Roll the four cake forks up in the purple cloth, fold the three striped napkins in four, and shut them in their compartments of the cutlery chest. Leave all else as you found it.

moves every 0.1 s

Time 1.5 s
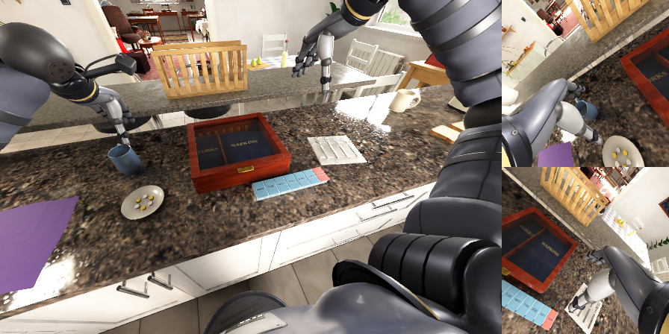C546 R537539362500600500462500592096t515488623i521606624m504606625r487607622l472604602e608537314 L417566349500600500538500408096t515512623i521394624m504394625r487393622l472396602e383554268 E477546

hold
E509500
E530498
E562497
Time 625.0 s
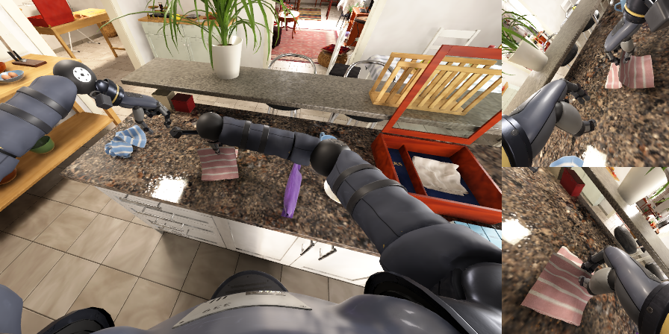C552 R469617364500600501492499600000t516541623i523556625m506557624r490543556l478542551e550580321 L420595371501600501425502434042t515482624i524425626m507425625r490460566l479461560e378561282 E494552

R499476498e500487504
R499477497500500501500e499488504
R499477497t501512496e499490503
R500476498e498489503
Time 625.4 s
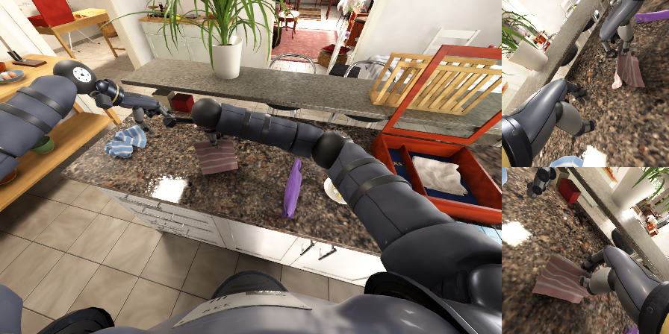C552 R469607363499600501492499600000t516541623i523556625m506557624r490543556l478542551e550575322 L420595371501600501425502434042t515482624i524425626m507425625r490460566l479461560e378561282 E494552

R501476496
R504478495m499493497
R509480493t501512495
R513483491
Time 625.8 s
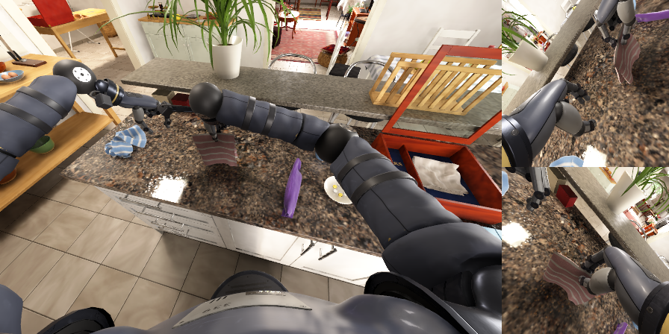C552 R472598361499600501492499600000t516542623i523556625m506557624r490543556l478542551e551571323 L420595371501600501425502434042t515482624i524425626m507425625r490460566l479461560e378560282 E494552

R515485490
R516486490500499500500e517487503
R516487489e519482503
R516487489e519480503
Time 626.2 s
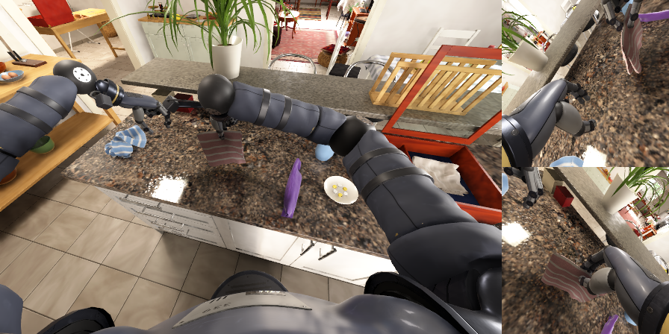C552 R478592356499600501492499600000t516542623i523556625m506557624r490543556l478542551e558566324 L420595371501600501425502434042t515482624i524425626m507425625r490460566l479461560e378561282 E494552

R516487489e517479502
R517486489e518486500
R516486489e515492499
R516488489
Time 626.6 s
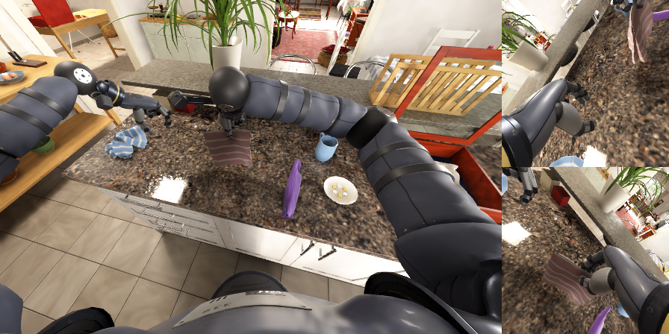C552 R485587351499600501491499600000t516542623i523556625m506557624r490543556l478542551e566560325 L420596371501600501425502434042t515482624i524425626m507425625r490460566l479461560e378561282 E494552

R516487490499499499500
R516486490e515486499
R516486489e518479498
R516486489e518478497 Le500499500
